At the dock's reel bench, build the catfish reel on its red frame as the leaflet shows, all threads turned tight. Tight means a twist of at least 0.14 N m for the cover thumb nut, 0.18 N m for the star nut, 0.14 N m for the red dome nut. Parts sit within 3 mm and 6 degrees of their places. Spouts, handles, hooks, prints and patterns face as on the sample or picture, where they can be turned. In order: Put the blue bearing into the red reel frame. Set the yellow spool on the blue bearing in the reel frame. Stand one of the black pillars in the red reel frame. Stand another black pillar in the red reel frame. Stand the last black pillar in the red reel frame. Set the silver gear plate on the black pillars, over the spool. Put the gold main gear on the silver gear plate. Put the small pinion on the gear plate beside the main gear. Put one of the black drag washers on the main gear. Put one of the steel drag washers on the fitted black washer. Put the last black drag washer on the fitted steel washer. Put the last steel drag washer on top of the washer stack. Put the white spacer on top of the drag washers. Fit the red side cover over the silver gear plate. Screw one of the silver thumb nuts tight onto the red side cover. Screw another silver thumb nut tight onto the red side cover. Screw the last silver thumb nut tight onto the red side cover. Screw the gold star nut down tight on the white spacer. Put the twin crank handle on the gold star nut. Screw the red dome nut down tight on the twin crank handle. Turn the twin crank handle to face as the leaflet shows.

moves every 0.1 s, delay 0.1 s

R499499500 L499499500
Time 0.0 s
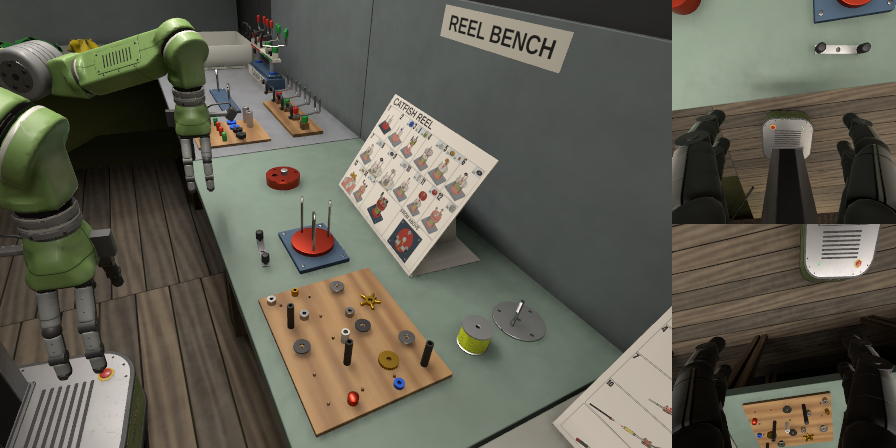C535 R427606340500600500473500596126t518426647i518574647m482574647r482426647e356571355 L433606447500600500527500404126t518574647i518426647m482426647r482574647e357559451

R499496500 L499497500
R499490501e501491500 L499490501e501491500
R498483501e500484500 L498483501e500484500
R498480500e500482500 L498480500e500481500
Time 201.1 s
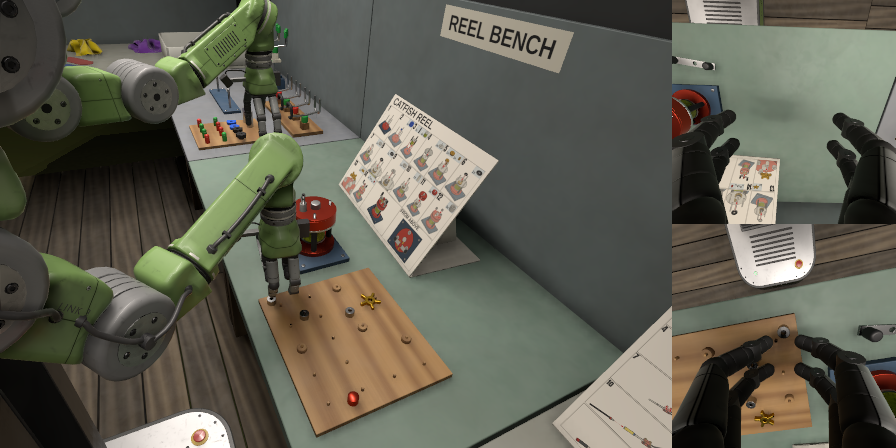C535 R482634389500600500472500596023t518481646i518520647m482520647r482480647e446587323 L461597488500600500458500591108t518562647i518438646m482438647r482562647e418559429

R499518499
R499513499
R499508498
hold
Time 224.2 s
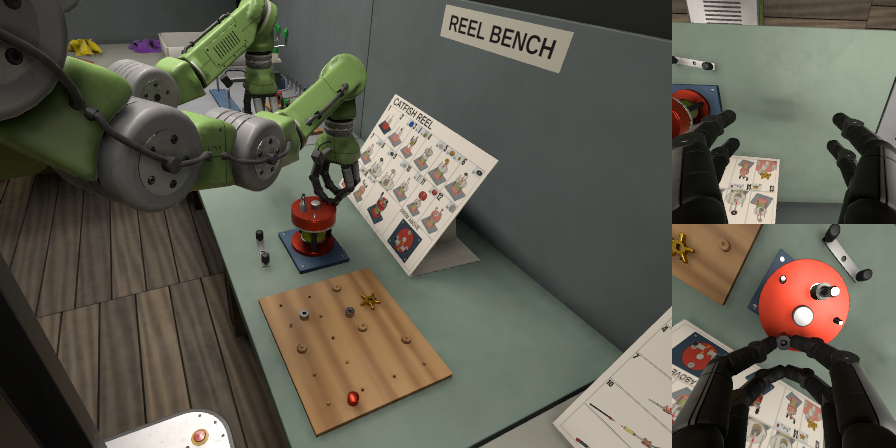C535 R508616442499600500418500558011t518487646i518514646m482506642r482495642e472559373 L461597488500600500458500591108t518562647i518438646m482438647r482562647e418559428

R504498491500560499500t500516494i500477490m500487494r500513494
R503498490500560500500t500515494i500479491m500488495r500512494
R501499489500560500500t500513494i500482492m500491496r500509495
R499499489500560500500t500511496i500486494m500494498r500506498
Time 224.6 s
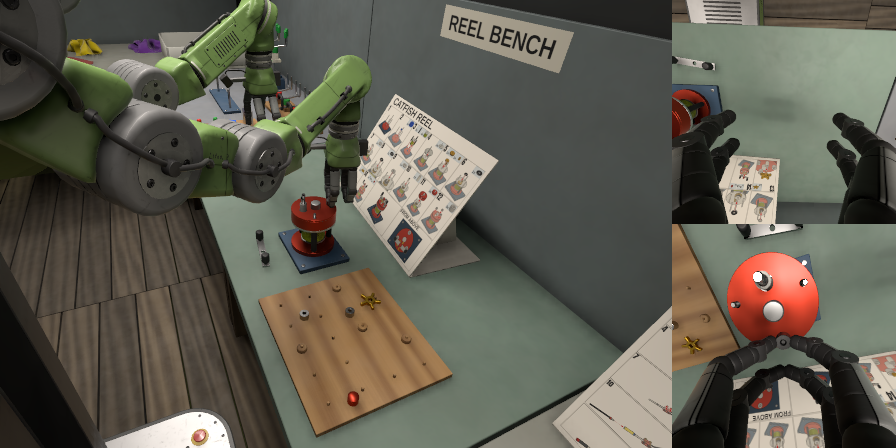C535 R509615438500600500494500600011t518486647i518514646m482506643r482495643e472562371 L461597488500600500458500591108t518562647i518438646m482438647r482562647e418559428

R497499490500560500500t500508497i500489496m500497499r500503499
R496499492500547500500t500507497i500491496m500499499r500501499
R497499496500523500500t500506497i500493497m500501500r500500499
R499499498t500505498i500494498m500502501r500499501
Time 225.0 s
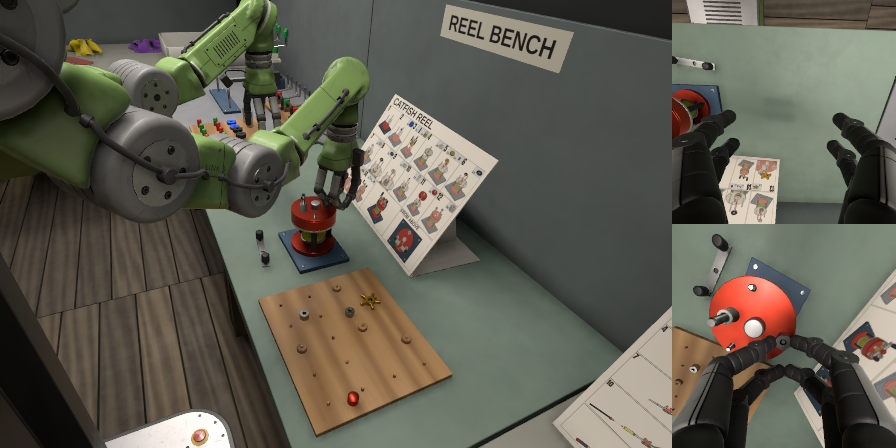C535 R508615435500600500563500577012t518485647i518514646m482507644r482494644e472566368 L461597488500600500458500591108t518562647i518438646m482438647r482562647e418559428

Rt500506498i500493498m500500501r500500501
Rt500509496i500489495m500495498r500504498
R500499499500499500500t500505499i500494498m500497499r500503499
R500499499500497500500t500500499i500501500m500500499r500500499
R501498501500484500500t500499500m500502500r500498500
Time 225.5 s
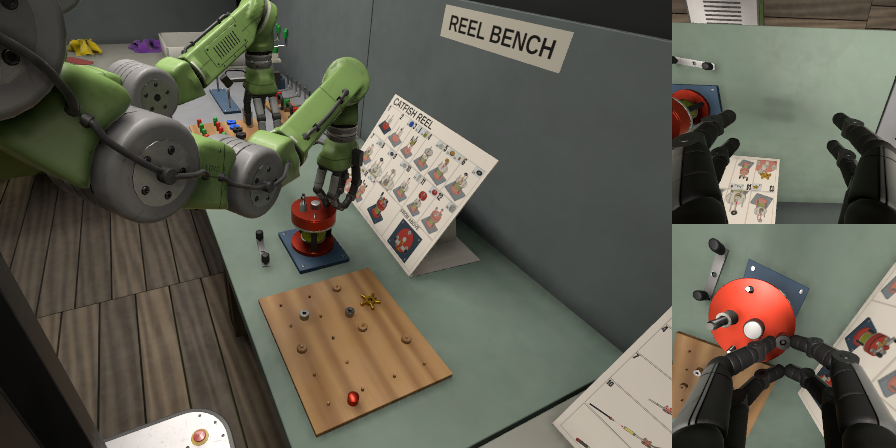C535 R508615435500600500564500577013t518485647i518514646m482507644r482494644e471566368 L461597488500600500458500591108t518562647i518438646m482438647r482562647e418559428

R502499504500461500500t500498500i500502500m500503500r500497500
R502499507501446500500t500499500
R501499508501441500500
R499499508500440500500
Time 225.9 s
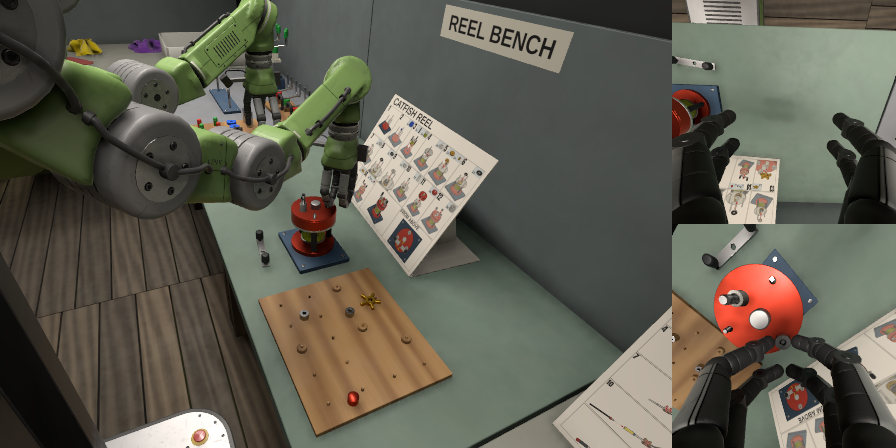C535 R509615437500600500520500598017t518483647i518516646m482510644r482491644e472564370 L461597488500600500458500591108t518562647i518438646m482438647r482562647e418559428

R496499507500440500500
R494499506500440500500
R493499505501440500500m500502500r500498500
R492499504501440500500m500503501r500496501
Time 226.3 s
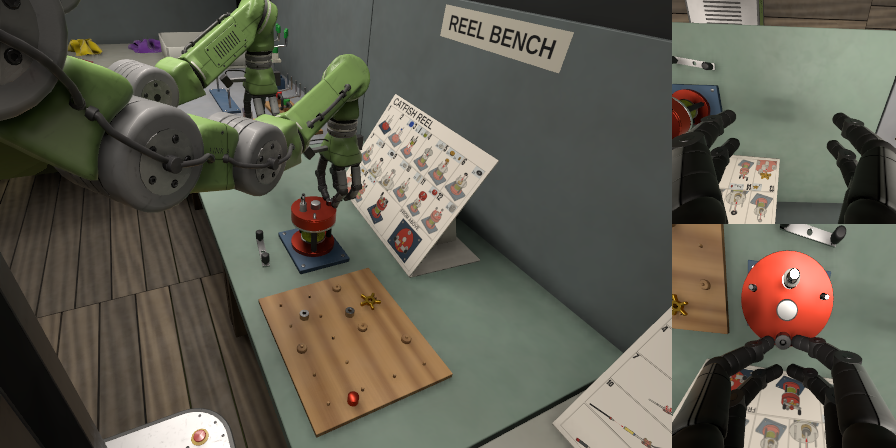C535 R508615441500600499436500577017t518483647i518516646m482510644r482491644e472560373 L461597488500600500458500591108t518562647i518438646m482438647r482562647e418559428

R490499501500440500500m500505502r500495502
R492499500500453500500r500496502
R496500499500477500500r500497501
Rm500502501r500497501
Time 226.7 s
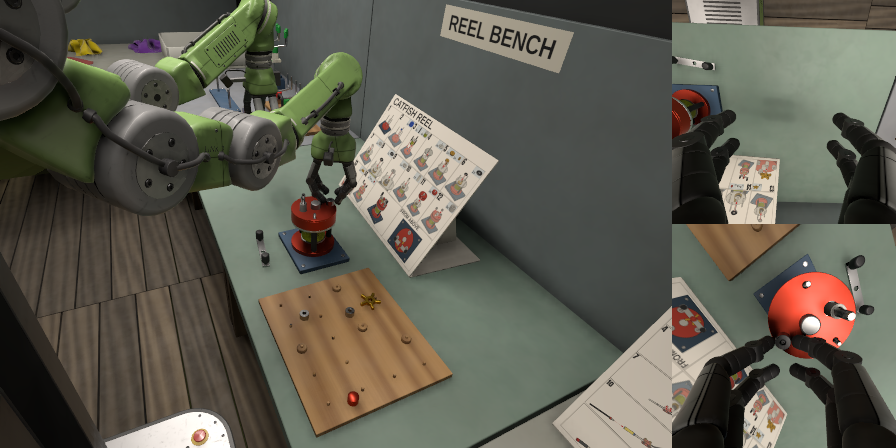C535 R505615443500600500400500505018t518483647i518516646m482514646r482486645e471559373 L461597488500600500458500591108t518562647i518438646m482438647r482562647e418559428

hold
hold
R500498498500502500500t500501500m500499500r500500501
R501498498500508500500t500508497i500490496m500490496r500510496
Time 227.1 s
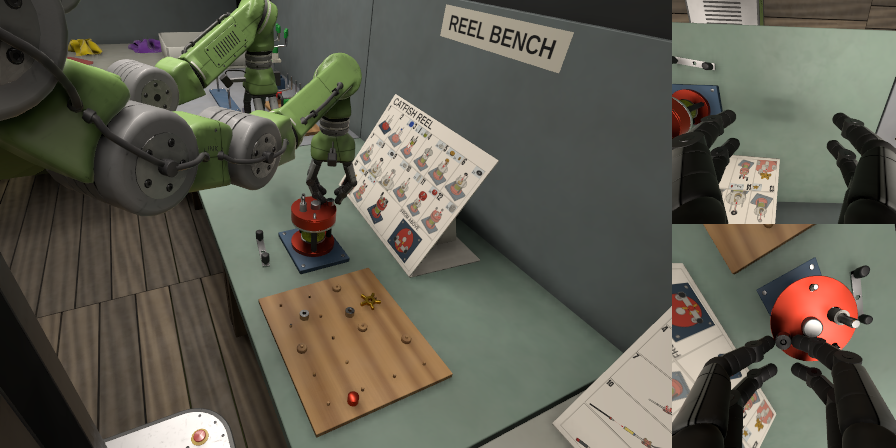C535 R505615443500600500400500500018t518483647i518516646m482516646r482484646e471558373 L461597488500600500458500591108t518562647i518438646m482438647r482562647e418559428

R504499498501528500500t500517493i500477490m500477490r500523490
R507499496500548500500t500523488i500468482m500469482r500532482
R508499494500558500500t500521489i500470484m500478487r500522487
R507499493500560500500t501520491i500472486m500481490r500519490
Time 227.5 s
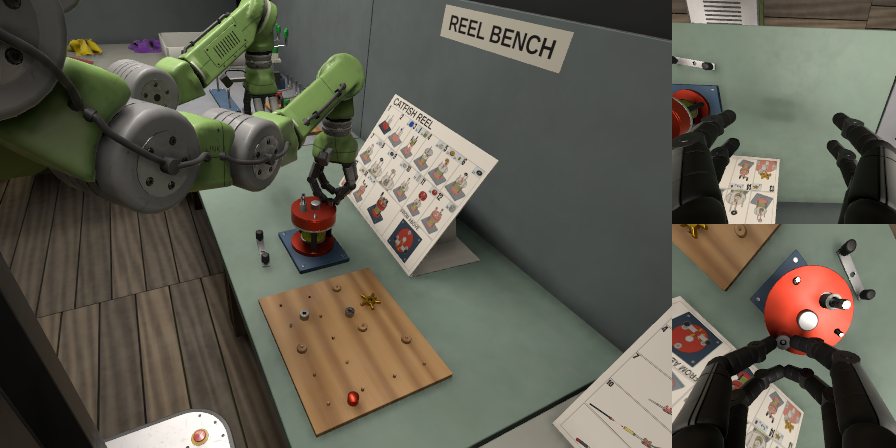C535 R507615442500600500408500538011t518486646i518514645m482505642r482494642e472559373 L461597488500600500458500591108t518562647i518438646m482438647r482562647e418559428

R505498491500560500500t501518492i500473487m500483491r500517491
R503498490500560499500i500474487
R502499490500560500500t500517492i500475488m500485492r500516492
R500499489500560500500t500516493i500477489m500486493r500514493
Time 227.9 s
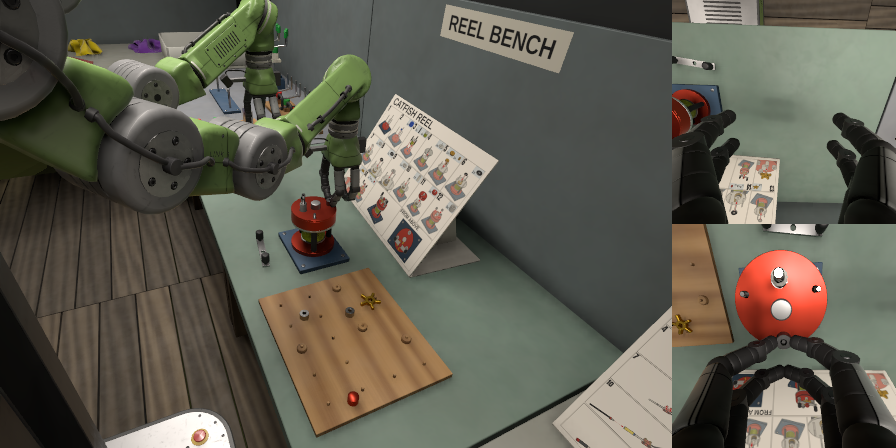C535 R509615439500600500472500596011t519486646i518514646m482505642r482494642e472562371 L461597488500600500458500591108t518562647i518438646m482438647r482562647e418559428

R497499489500560500500t500515493i500479490m500488494r500513494
R496499491500556500500t500514494i500480491m500489495r500512495
R497499494500535500500r500511495
R498499497500513500500t500513494i500481492m500490495
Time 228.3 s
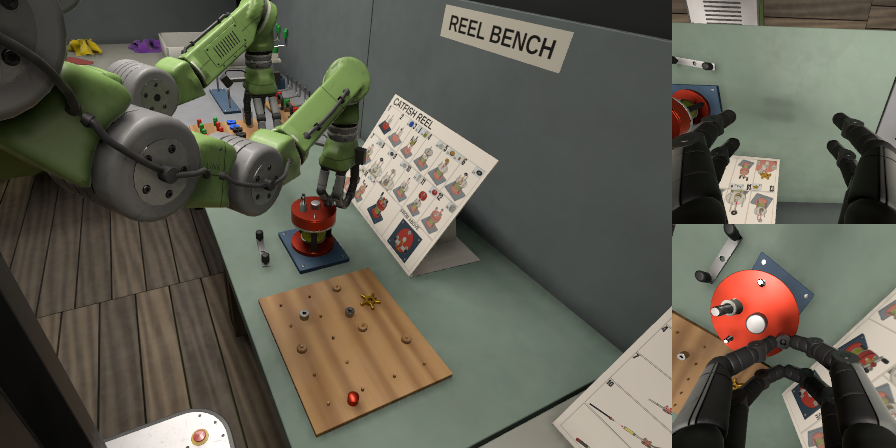C535 R509615435500600500555500583011t518486646i518513646m482505643r482494643e472566368 L461597488500600500458500591108t518562647i518438646m482438647r482562647e418559428

R499499499t500513495i500482493m500490496r500510496
Rt500512495i500483493m500491496r500509496
Rt500509496i500487495m500494497r500506497
R500499499500498500500t500503499i500496499m500498499r500502499
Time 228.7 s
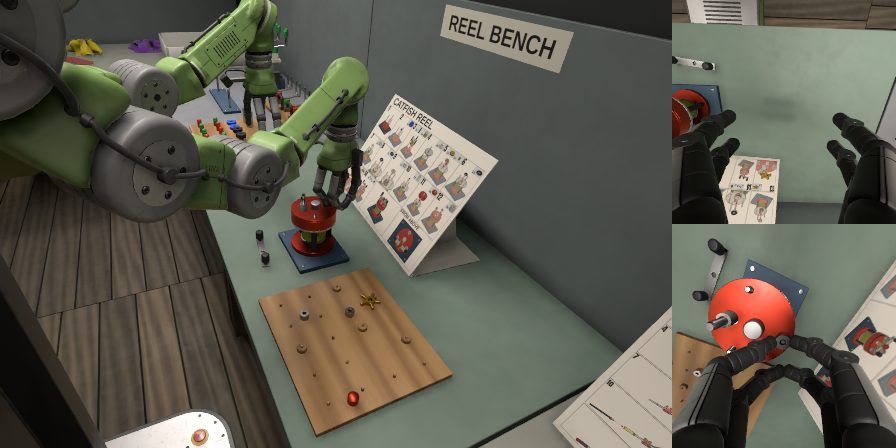C535 R508615435500600500565500576012t518485646i518513646m482506643r482494643e471566368 L461597488500600500458500591108t518562647i518438646m482438647r482562647e418559428

R500499500500492500500t500500499i500501500m500500499r500499500
R502499502500472500500t500499500i500502500m500501500
R503499505500452500500m500501500r500499500
R502499507500442500500
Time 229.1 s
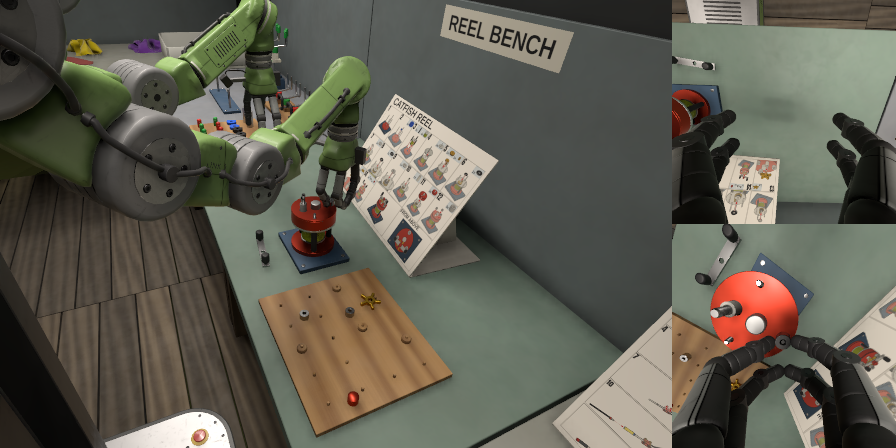C535 R509615436500600500540500592016t518483646i518516646m482507643r482493644e472565369 L461597488500600500458500591108t518562647i518438646m482438647r482562647e418559428

R499499508500441500500
R497499508501440500500
R496499507501440500500
R494499506500440500500i500499500
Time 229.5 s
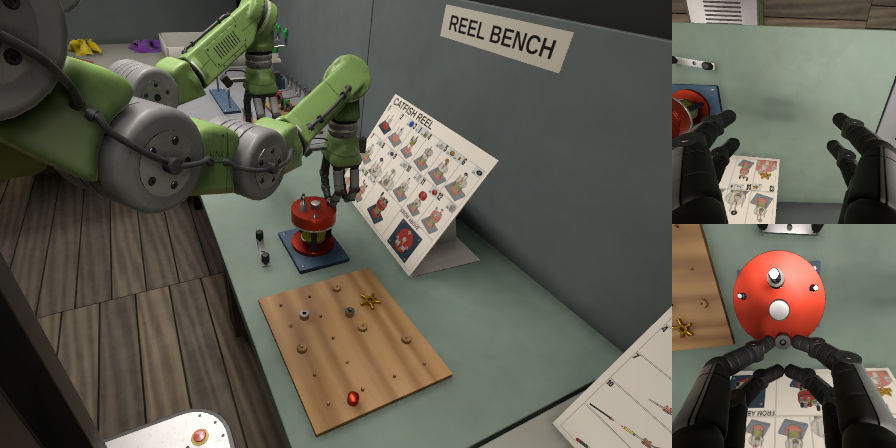C535 R509615440500600500454500589016t518483646i518516646m482508643r482492644e472561372 L461597488500600500458500591108t518562647i518438646m482438647r482562647e418559428

R492499505500440500500
R491499503500440500500
R491499500500444500500
R494499499501465500500
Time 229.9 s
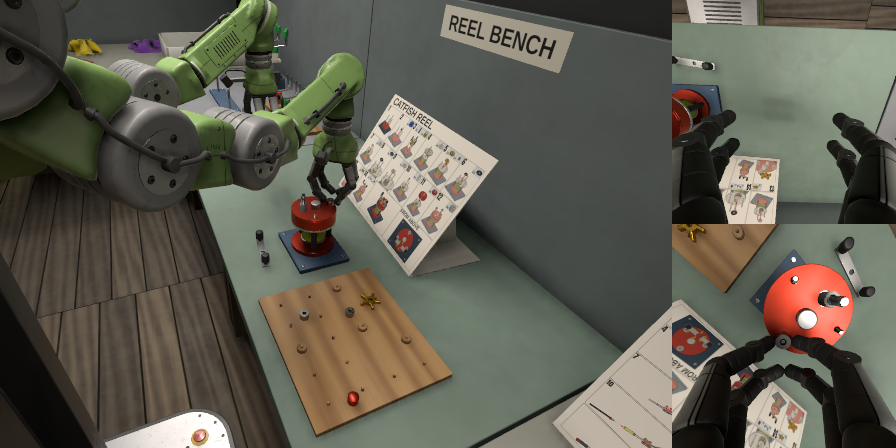C535 R506615443500600499402500521016t518483646i518516646m482508643r482492644e471559374 L461597488500600500458500591108t518562647i518438646m482438647r482562647e418559428

R497499498501487500500
Ri500499499
hold
Ri500499500m500506503r500495503
R500499499500502500500t500508497i500489496m500495499r500505498
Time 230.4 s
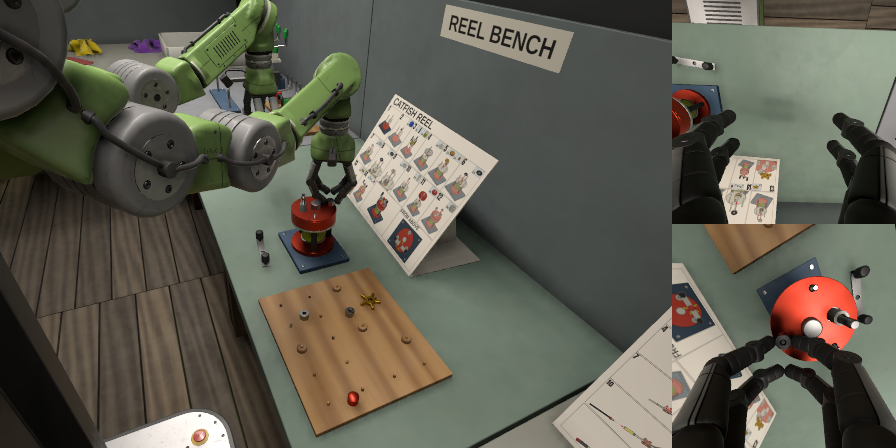C535 R505615443500600500400500500016t518483646i518516646m482508643r482492644e470559373 L461597488500600500458500591108t518562647i518438646m482438647r482562647e418559428

R501499499500508500500t500515494i500478491m500484493r500516493
R504499498500528500500t500520491i500472486m500476487r500524487
R507499496500548500500t500517492i500475488m500481490r500519490
R508499494500558500500t500516493i500477490m500483492r500516492
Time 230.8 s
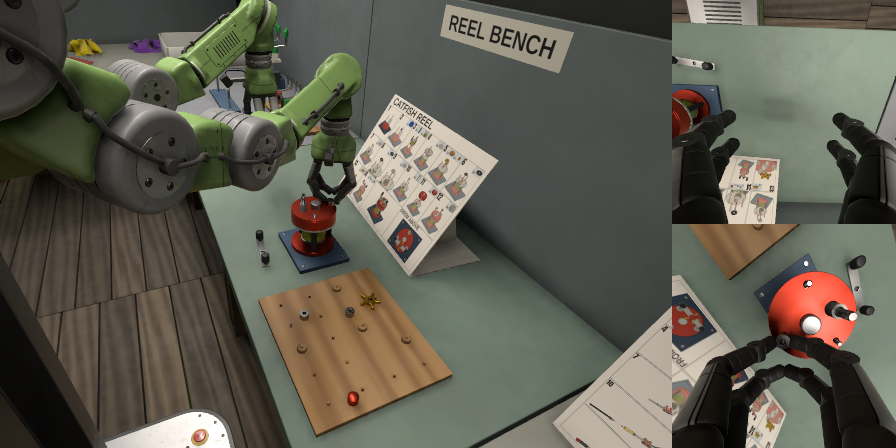C535 R506615443500600500402500519011t518486646i518513645m482505643r482495643e471559373 L461597488500600500458500591108t518562647i518438646m482438647r482562647e418559428

R507499493500560500500t500514494i500480491m500486493r500514493
R505499491500560500500t500513495i500481492m500488494r500512494
R504498490500560500500t500511496i500483493m500489495r500511495
R502499489500560500500i500485494m500491496r500509496
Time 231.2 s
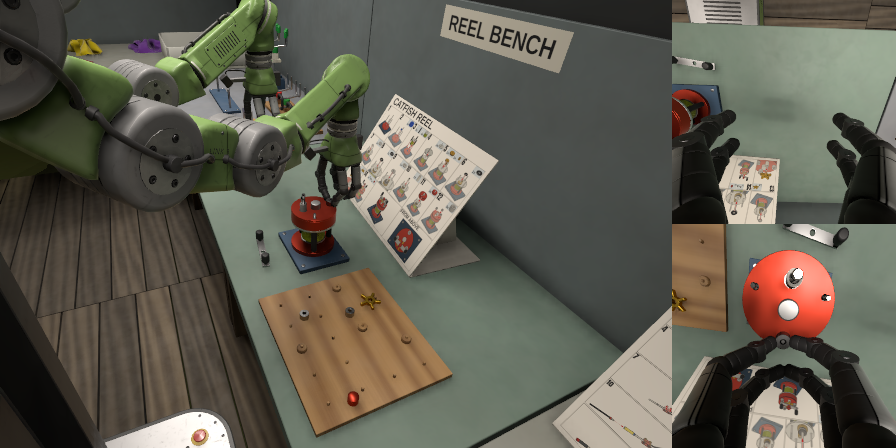C535 R509615440500600500451500587012t518486646i518514646m482505644r482495643e472561372 L461597488500600500458500591108t518562647i518438646m482438647r482562647e418559428

R500499489500560500500t501510496i500486494m500492496r500508496
R497499489500560500500t501509496i500488495m500494497r500506497
R496499491500556500500t501508497i500489496m500495498r500505498
R497499494500535500500t500507497i500490496m500496498r500504498
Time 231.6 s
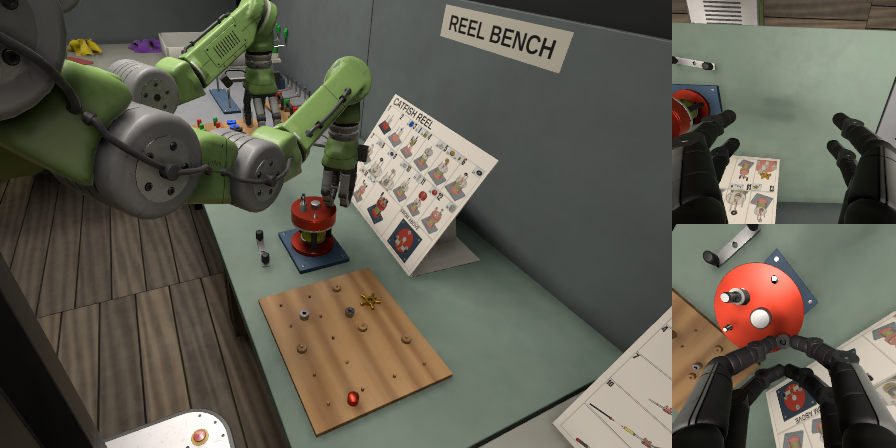C535 R509615436500600500538500593012t518485646i518514646m482506644r482494644e472565369 L461597488500600500458500591108t518562647i518438646m482438647r482562647e418559428

R498499497500513500500
hold
hold
R500499499500497500500t500506498i500492497m500496498
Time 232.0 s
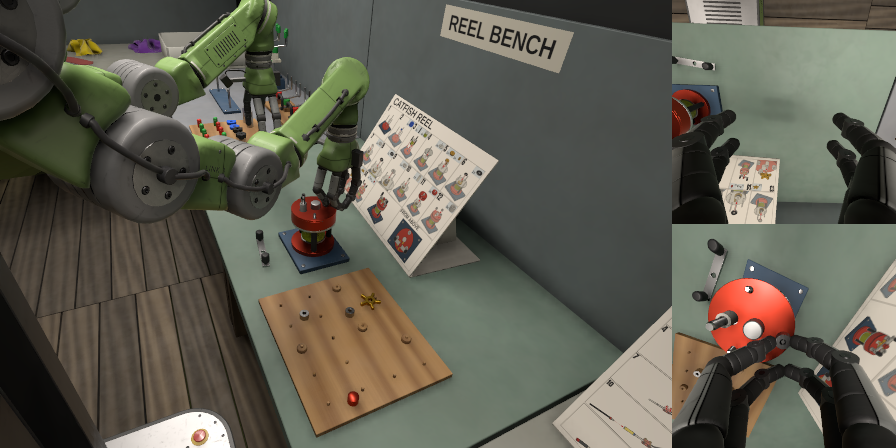C535 R508615435500600500565500576013t518485646i518514646m482506644r482494644e471567368 L461597488500600500458500591108t518562647i518438646m482438647r482562647e418559428

R500499500500492500500t500502499i500497499m500499499r500501499
R502499502500473500500t500499500i500501500m500501500r500499500
R502499506500452500500t500499500i500501500m500501500
R502499508500442500500t500499500i500501500m500502500r500498500
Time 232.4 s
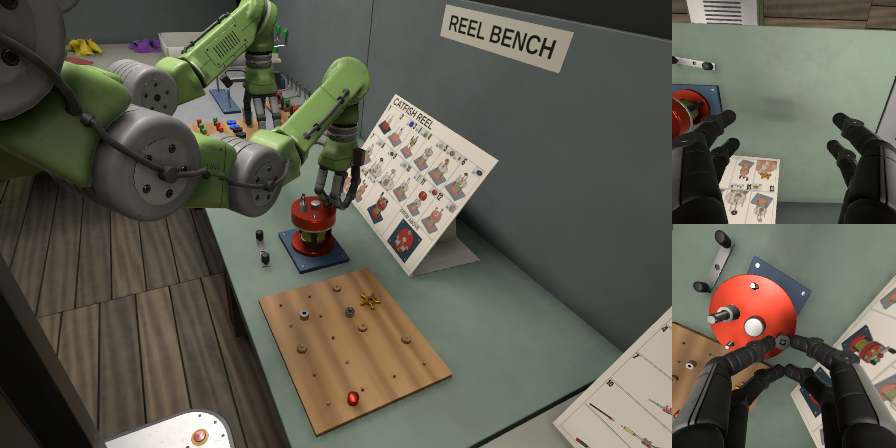C535 R509615436500600500549500587015t518484646i518515646m482507644r482493644e472565369 L461597488500600500458500591108t518562647i518438646m482438647r482562647e418559428

R500499508500440500500t500499500i500501500
R497499507500440500500m500501500
R495499507501440500500
R494498506501440500500t500501500m500505501r500495501
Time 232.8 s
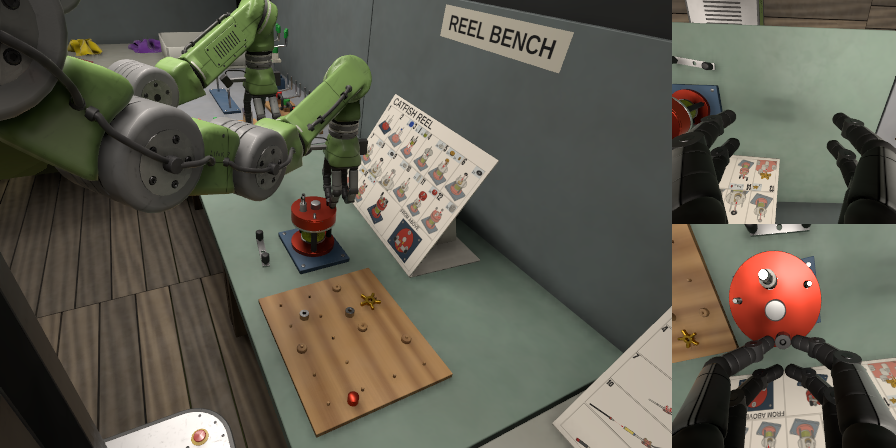C535 R509615440500600499465501594017t518482647i518516646m482509644r482491644e473561372 L461597488500600500458500591108t518562647i518438646m482438647r482562647e418559428

R492499504500440500500m500506502r500494502
R491499502500440500500m500506502
R491499501500444500500r500496501
R494499500501465500500
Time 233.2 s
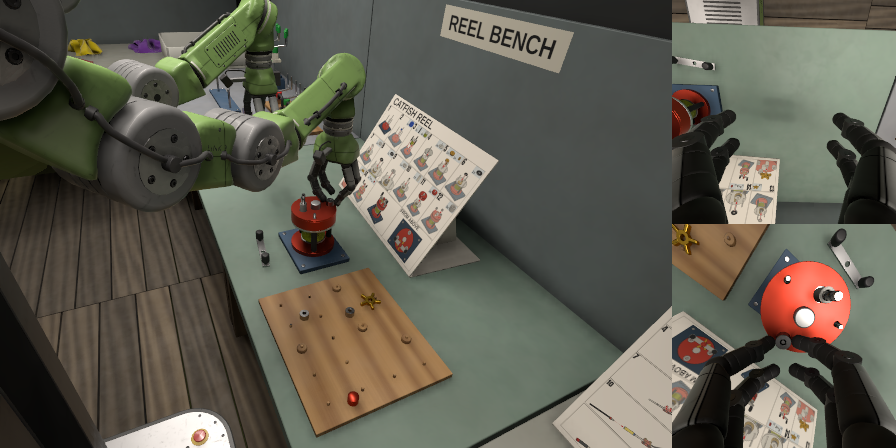C535 R506615442500600500405500531017t518483647i518516646m482514646r482486645e471559373 L461597488500600500458500591108t518562647i518438646m482438647r482562647e418559428

R497500498500487500500m500501500
hold
hold
R500499499501503500500t500503500i500498500m500498500r500501501
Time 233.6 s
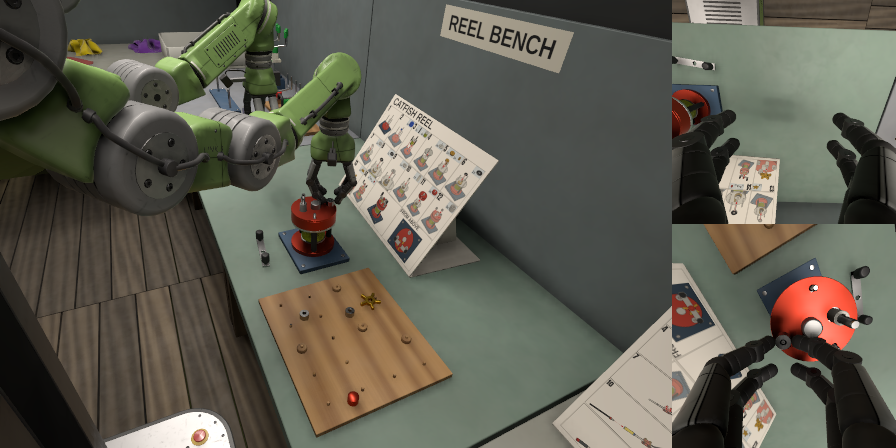C535 R505615443500600500400500500017t518483647i518516646m482515646r482484646e471559373 L461597488500600500458500591108t518562647i518438646m482438647r482562647e418559428

R501499499501508500500t500505498i500493498m500494498r500505499
R504499498500527500500t500515494i500479491m500479491r500520492
R507499496500548500500t500523488i500467482m500469482r500531482
R508499494500558500500i500470483m500475486r500525486
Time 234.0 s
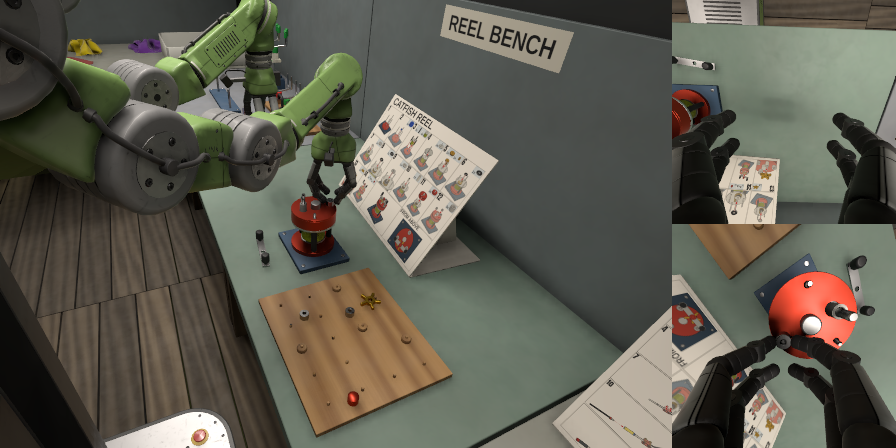C535 R506615443500600500402500518013t518485646i518514646m482509644r482490644e471559373 L461597488500600500458500591108t518562647i518438646m482438647r482562647e418559428

R507498493500560500500t500520490i500472485m500481490r500519489
R505498491500560500500t500518492i500474487m500484492r500516492
R503498490500560500500t501517493i500476489m500486493r500515493
R502498490500561500500t501516494i500477490m500487494r500514494
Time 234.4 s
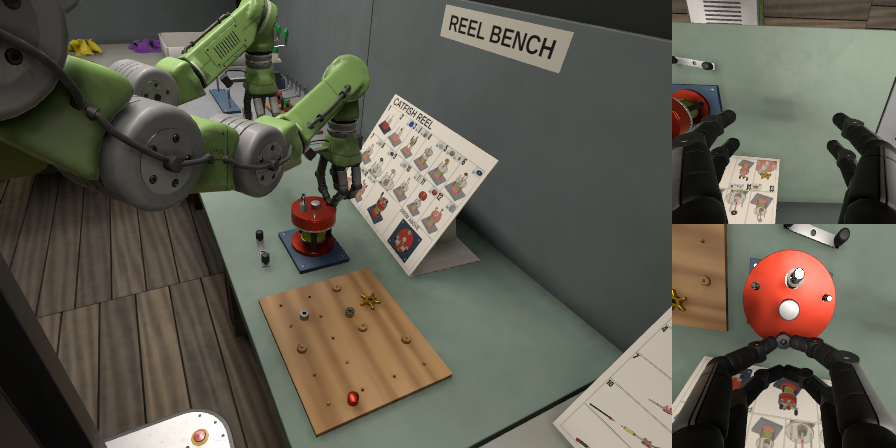C535 R509616440500600500451500587011t518486646i518514646m482504642r482494643e472561372 L461597488500600500458500591108t518562647i518438646m482438647r482562647e418559428

R500498489500560500500t501515494i500479490m500488494r500513494
R497499489500560500500t500514494i500481492m500490496r500511495
R496499491500556500500t500512495i500484493m500493497r500508496
R497498494500535500500t500510496i500487495m500496498r500505498
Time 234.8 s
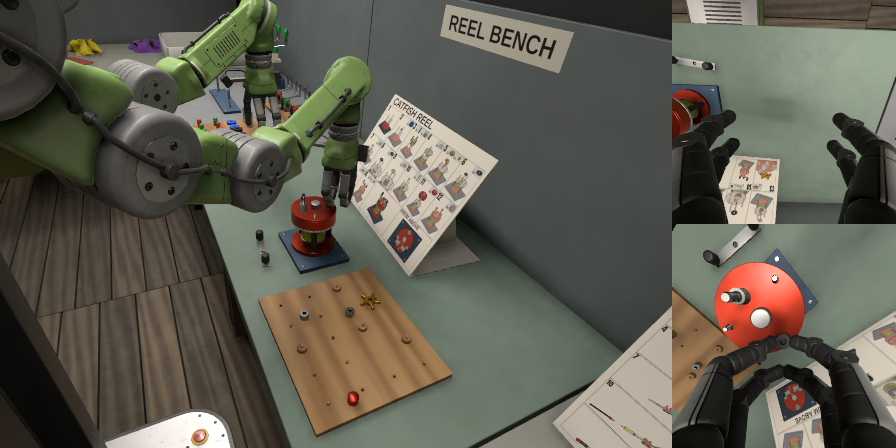C535 R509615436500600500538500593011t518486646i518513646m482505643r482494643e472565369 L461597488500600500458500591108t518562647i518438646m482438647r482562647e418559428

R498499497500513500500t501508497i500489496m500497499r500503499
Rt501507497i500490496m500498499r500502499
Ri500491497m500499500r500501500
Rt501505498i500494498m500499500r500501500
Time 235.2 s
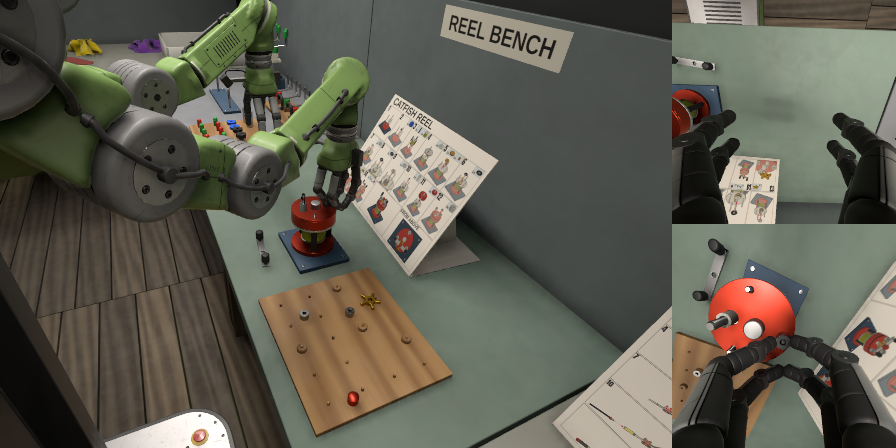C535 R508615435500600500564500577012t518485647i518514646m482506643r482493644e471567368 L461597488500600500458500591108t518562647i518438646m482438647r482562647e418559428

R500499499500498500500t500502499i500498499m500499500r500501500
R500499499500493500500t499500500i500501500m500500499r500500499
R502499502500473500500t500499500i500501500m500501500r500499500
R503499506500452500500t500498500i500502500m500502500r500498500
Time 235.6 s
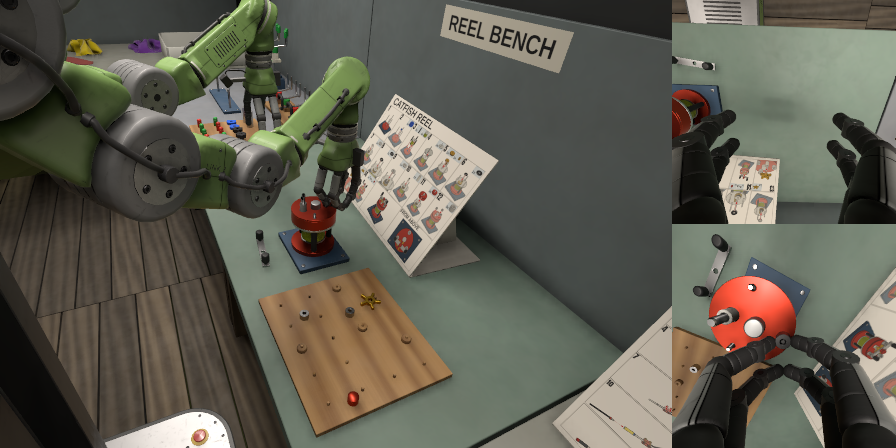C535 R509615435500600500557500582015t517484647i518515647m482506644r482492644e472566368 L461597488500600500458500591108t518562647i518438646m482438647r482562647e418559428

R502499508500442500500m500502500
R499499508500440500500
R497499507501440500500
R496499507501440500500t500501500m500505502r500496501
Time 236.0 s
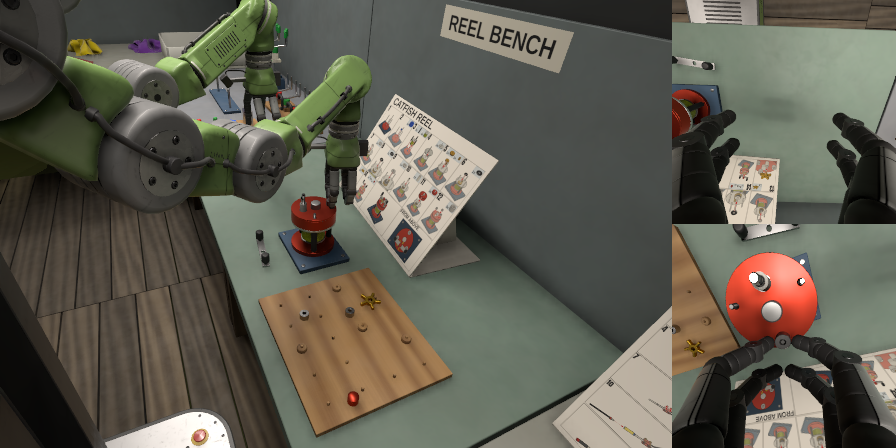C535 R509615439500600500475500597018t518482647i518517647m482508644r482490644e473562371 L461597488500600500458500591108t518562647i518438646m482438647r482562647e418559428

R494499506500440500500t501501500m500507503r500495502
R492498505500440500500m500507502r500494502
R491499503500440500500m500505501
R491499501501444500500
